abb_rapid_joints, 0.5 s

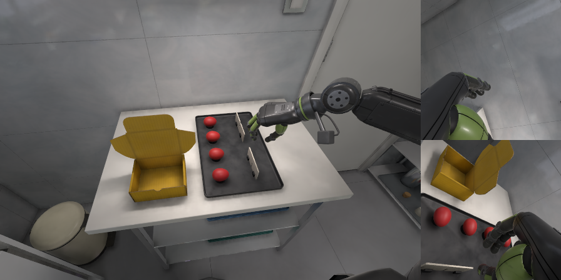R joints 75 78 -75 115 100 -47 -32, 450 -258 977, 22 4 -97, 47 87 14, 23, tips 15 28 125, 23 66 125, 6 66 125, -10 40 66, -22 39 60. L joints 3 37 86 127 93 -97 93, 271 465 1202, 72 -68 11, -68 -67 31, 96, tips 15 12 123, 21 -106 124, 4 -106 125, -13 -107 122, -28 -104 102. Torso joints 405. Base. Head -13 46. Camera 98 -18 1375, 68 -16 -72, -23 -97 0
T_ROB_R: MoveAbsJ [75.3,77.7,-75.0,115.5,99.9,-47.2,-31.8], vmax, fine, tool0;
T_ROB_R: g_MoveTo 22.8;
T_ROB_R: Set_thumb [14.7,28.0,124.6];
T_ROB_R: Set_index [23.4,65.9,125.0];
T_ROB_R: Set_middle [6.1,65.8,125.4];
T_ROB_R: Set_ring [-9.9,39.9,66.3];
T_ROB_R: Set_little [-21.6,39.1,59.6];
T_ROB_L: MoveAbsJ [3.2,36.9,85.7,127.5,93.0,-97.1,93.1], vmax, fine, tool0;
T_ROB_L: g_MoveTo 96.0;
T_ROB_L: Set_thumb [15.0,12.0,123.1];
T_ROB_L: Set_index [21.1,-105.6,124.2];
T_ROB_L: Set_middle [3.9,-106.2,125.3];
T_ROB_L: Set_ring [-12.6,-106.9,121.5];
T_ROB_L: Set_little [-28.1,-104.4,102.2];
Set_torso [405.1];
Set_base [0.0,0.0,0.0];
Set_head [-13.2,46.0];

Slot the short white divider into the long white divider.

T_ROB_R: MoveAbsJ [72.1,68.0,-75.6,103.3,104.7,-53.7,-56.4], vmax, fine, tool0;
T_ROB_R: g_MoveTo 22.5;
T_ROB_R: Set_thumb [15.0,28.2,124.2];
T_ROB_R: Set_index [23.4,66.1,125.1];
T_ROB_R: Set_middle [6.0,65.4,124.8];
T_ROB_R: Set_ring [-10.2,40.0,66.6];
T_ROB_R: Set_little [-21.2,39.2,60.0];
Set_base [0.0,0.1,0.0];
